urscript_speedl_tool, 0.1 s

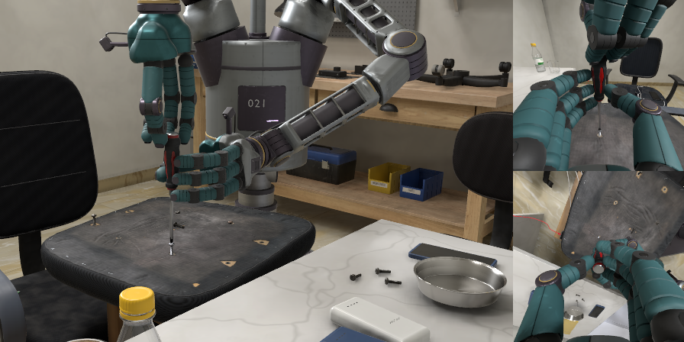R -185 233 1231, 1 100 0, 15 0 99, 18, tips 0 -24 230, 37 7 232, 0 23 234, -37 20 235. L -163 327 1237, -60 1 -80, -80 0 60, 18, tips 0 26 232, 37 -26 234, 0 -21 235, -37 -14 235. Camera 461, 0 25 97, 100 -1 0

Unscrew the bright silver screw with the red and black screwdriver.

speedl(in_tool([0.000, 0.028, -0.007, -0.01, 0.03, 1.77]), a=5) # right
rq_move(226) # right
set_thumb([0.000, -0.012, 0.001]) # right
set_index([0.000, 0.013, 0.000]) # right
set_middle([0.000, 0.009, 0.000]) # right
set_ring([0.000, 0.011, -0.003]) # right
speedl(in_tool([0.000, 0.000, 0.000, 0.00, 0.00, 0.00]), a=5) # left
rq_move(250) # left
set_thumb([0.000, 0.000, 0.000]) # left
set_index([0.000, 0.000, 0.000]) # left
set_middle([0.000, 0.000, 0.000]) # left
set_ring([0.000, 0.000, 0.000]) # left
